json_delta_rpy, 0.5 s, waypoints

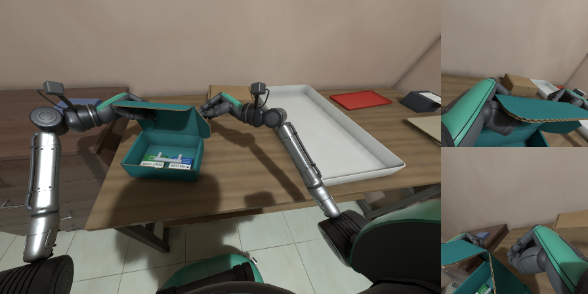R 538 -69 991, 12 90 -42, 98 -4 19, 0, tips 14 43 124, 21 52 126, 4 50 125, -13 51 122, -27 53 109. L 566 79 993, -15 -90 -42, -95 24 -19, 2, tips 16 -32 123, 20 -49 124, 4 -51 123, -12 -51 122, -28 -64 109. Base. Head -14 40. Camera 145 -20 1272, 64 -19 -75, -24 -97 4

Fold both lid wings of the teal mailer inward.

{"right": {"position": {"x": -39.7, "y": 5.1, "z": -23.3}, "rotation": {"roll": -2.1, "pitch": -16.5, "yaw": 0.2}, "thumb": {"thumb_x": 0.9, "thumb_y": 1.7, "thumb_z": -0.3}, "index": {"index_x": -0.5, "index_y": -3.1, "index_z": -1.1}, "middle": {"middle_x": -0.2, "middle_y": -0.3, "middle_z": -0.3}, "ring": {"ring_x": 0.0, "ring_y": 0.2, "ring_z": 0.0}, "little": {"little_x": 0.0, "little_y": 0.4, "little_z": 0.0}}, "left": {"position": {"x": -40.4, "y": 4.9, "z": -25.8}, "rotation": {"roll": -2.5, "pitch": -16.7, "yaw": 0.0}, "grip": 0.00, "thumb": {"thumb_x": -0.5, "thumb_y": -11.8, "thumb_z": -2.9}, "index": {"index_x": -0.4, "index_y": 11.5, "index_z": -4.5}, "middle": {"middle_x": 0.0, "middle_y": 3.5, "middle_z": -0.5}, "ring": {"ring_x": 0.6, "ring_y": 3.5, "ring_z": -1.9}, "little": {"little_x": 0.2, "little_y": -0.1, "little_z": 0.0}}, "base": {"forward": 0.0, "left": -0.1, "turn_left": 0.0}, "head": {"pan": -0.2, "tilt": -0.1}}
